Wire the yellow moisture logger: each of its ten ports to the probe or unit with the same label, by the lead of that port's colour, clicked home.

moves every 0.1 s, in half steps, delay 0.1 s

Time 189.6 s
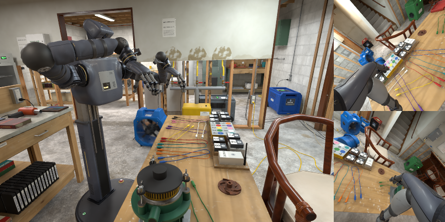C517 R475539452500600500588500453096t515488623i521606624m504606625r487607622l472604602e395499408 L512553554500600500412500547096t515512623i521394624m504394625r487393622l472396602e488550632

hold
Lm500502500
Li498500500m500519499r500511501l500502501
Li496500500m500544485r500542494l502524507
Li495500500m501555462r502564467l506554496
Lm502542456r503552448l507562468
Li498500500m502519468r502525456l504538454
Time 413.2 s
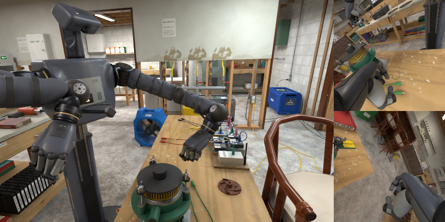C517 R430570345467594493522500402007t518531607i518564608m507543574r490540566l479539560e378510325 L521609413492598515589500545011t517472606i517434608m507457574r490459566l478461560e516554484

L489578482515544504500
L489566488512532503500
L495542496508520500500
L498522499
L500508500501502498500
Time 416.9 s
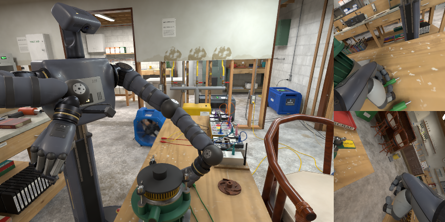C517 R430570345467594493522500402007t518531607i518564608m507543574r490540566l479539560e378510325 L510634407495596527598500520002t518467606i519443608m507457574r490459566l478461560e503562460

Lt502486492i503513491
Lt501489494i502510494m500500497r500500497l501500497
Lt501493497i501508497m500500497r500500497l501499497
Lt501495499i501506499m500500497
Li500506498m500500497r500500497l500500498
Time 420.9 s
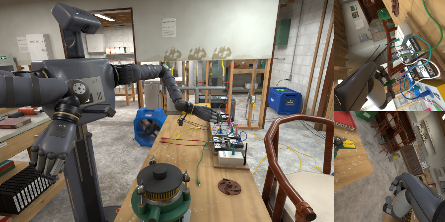C517 R430570345467594493522500402007t518531607i518564608m507543574r490540566l479539560e378510325 L574594494586532541456503590001t518465606i521444607m507455563r490457556l478458551e502529553

L525544493505486491500e541532445
L507526498503494497500t501485492i503515491
L500512500i503514491
L500504500500500500500t501490495i502510494
Lt501493497i501507496
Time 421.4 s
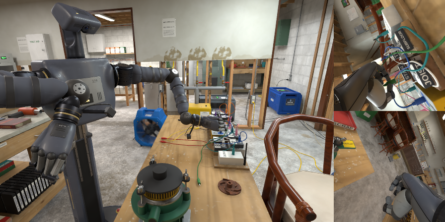C517 R430570345467594493522500402007t518531607i518564608m507543574r490540566l479539560e378510325 L579602493584525549449503586000t517465606i519445608m507455563r490457556l478458551e507533546

hold
hold
hold
hold
hold
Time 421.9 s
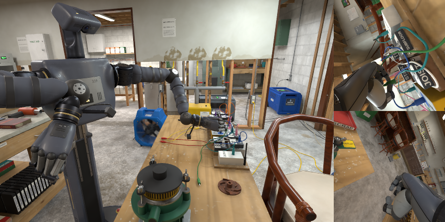C517 R430570345467594493522500402007t518531607i518564608m507543574r490540566l479539560e378510325 L579602493584525549449503586001t517465606i519444608m507455563r490457556l478458551e507533546

L498500501
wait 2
L500500500
hold
L500502500
L500510500
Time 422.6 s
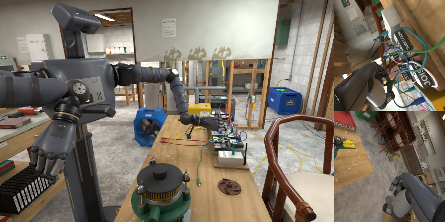C517 R430570345467594493522500402007t518531607i518564608m507543574r490540566l479539560e378510325 L578602493584525549449503586001t517466606i519444608m507455563r490457556l478458551e507534546

L501520498
L501532498
L501536498
L501528498
L501518498
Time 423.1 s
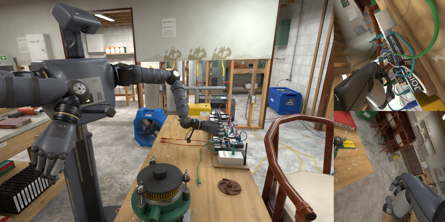C517 R430570345467594493522500402007t518531607i518564608m507543574r490540566l479539560e378510325 L579609493584525549449503586001t517466606i519444608m507455563r490457556l478458551e509537542

L500512500500498500500
L498510499
L500510500
L500508500
Lt501491496i502509496
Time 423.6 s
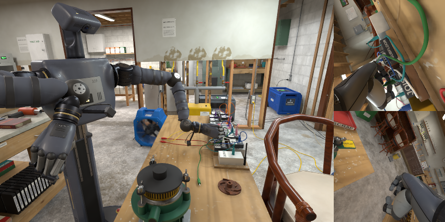C517 R430570345467594493521500402007t518531607i518564608m507543574r490540566l479539560e378510325 L579612492583525550448503585001t517465606i519444608m507455563r490457556l478458551e510539540

L499506502t501489495i502511495
Lt501488494i502512493
Lt502487493i502514492
Lt504481489i504519487m500500501r500500501
L498510506t506474482i505524480
